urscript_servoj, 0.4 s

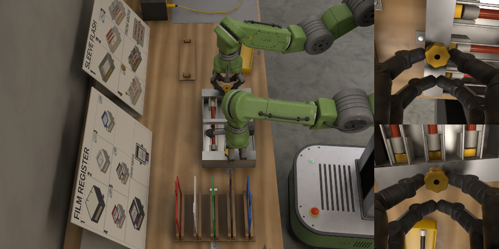R joints -20 23 24 70 112 157 131, 554 -24 77, 0 0 -100, 100 3 0, 24, tips 18 -20 146, 18 20 147, -18 7 143, -18 -7 142. L joints 6 -14 86 32 132 131 -135, 515 239 77, 0 -1 -100, 14 -99 1, 24, tips 19 21 147, 18 -20 147, -18 -7 142, -18 7 142. Torso joints 744. Base. Camera 540 963 1349, 9 -54 -84, -99 -9 -4
servoj([-0.3518, 0.3969, 0.4185, 1.2178, 1.9547, 2.7433, 2.2778]) # right
rq_move(207) # right
set_thumb([0.018, -0.020, 0.146]) # right
set_index([0.018, 0.020, 0.147]) # right
set_middle([-0.018, 0.007, 0.143]) # right
set_ring([-0.018, -0.007, 0.142]) # right
servoj([0.0973, -0.2481, 1.5022, 0.5667, 2.3122, 2.2919, -2.3597]) # left
rq_move(206) # left
set_thumb([0.019, 0.021, 0.147]) # left
set_index([0.018, -0.020, 0.147]) # left
set_middle([-0.018, -0.007, 0.142]) # left
set_ring([-0.018, 0.007, 0.142]) # left
set_torso([0.744])
set_base([0.000, 0.000, 0.0000])

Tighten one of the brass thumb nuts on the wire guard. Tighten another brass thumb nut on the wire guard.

servoj([-0.3522, 0.4060, 0.4816, 1.1027, 2.0509, 2.6331, 1.7533]) # right
rq_move(189) # right
set_thumb([0.018, -0.026, 0.146]) # right
set_index([0.018, 0.025, 0.147]) # right
set_middle([-0.018, 0.015, 0.144]) # right
set_ring([-0.018, -0.016, 0.144]) # right
servoj([0.0767, -0.1989, 1.3729, 0.6923, 2.2599, 2.3691, -1.7697]) # left
rq_move(189) # left
set_thumb([0.019, 0.026, 0.146]) # left
set_index([0.018, -0.026, 0.147]) # left
set_middle([-0.018, -0.016, 0.143]) # left
set_ring([-0.018, 0.016, 0.143]) # left
set_torso([0.745])
set_base([0.000, 0.000, 0.0001])
